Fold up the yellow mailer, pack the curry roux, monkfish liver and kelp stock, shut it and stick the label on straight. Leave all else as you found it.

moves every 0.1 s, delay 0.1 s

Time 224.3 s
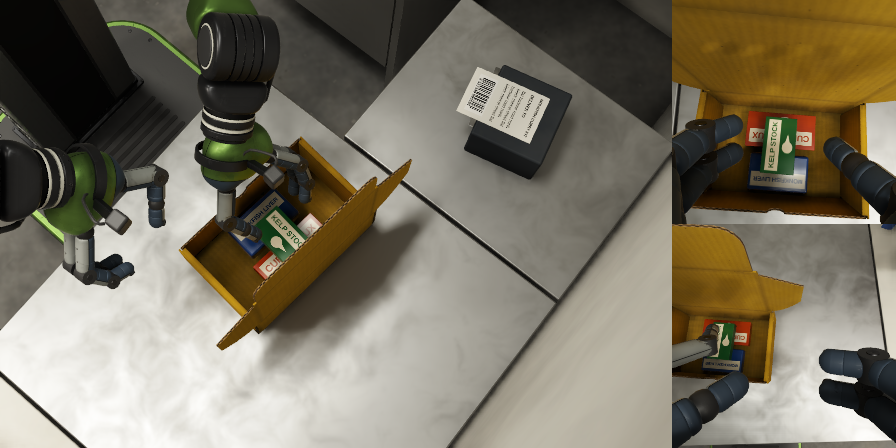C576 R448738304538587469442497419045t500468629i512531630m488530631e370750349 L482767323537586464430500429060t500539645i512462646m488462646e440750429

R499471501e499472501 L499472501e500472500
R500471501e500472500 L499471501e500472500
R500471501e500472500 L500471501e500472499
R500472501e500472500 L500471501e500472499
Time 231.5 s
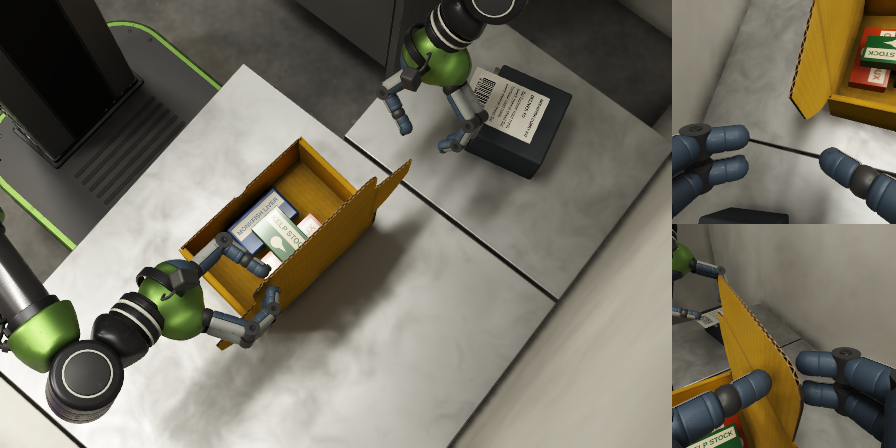C576 R484747296592531524530485406015t500484630i512516631m488517631e383710331 L530768346497573432417536543046t500532629i512469631m488469631e472705418

Rt500505500i500495500m500495500
Rt500505500i500495500m500495500
Rt500505500i500495500m500495500
Rt500505500i500495500m500495500
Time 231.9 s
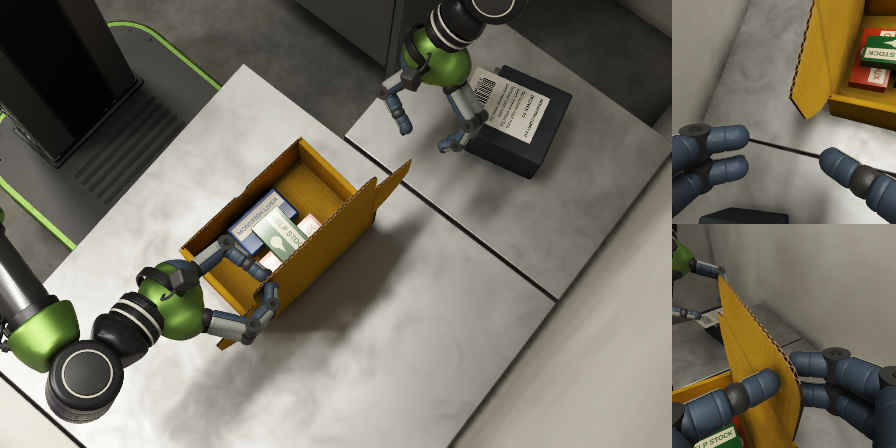C576 R484747296592531524530485406003t500490630i512510631m488510631e383710331 L530768346497573432417536543046t500532629i512469631m488469631e472705418

Rt500499500i500499500m500495500
Rt500503497i500497497m500498498
Rt500509493i500493495m500494495
Rt500515489i500490493m500491493
Ri500489494m500490494
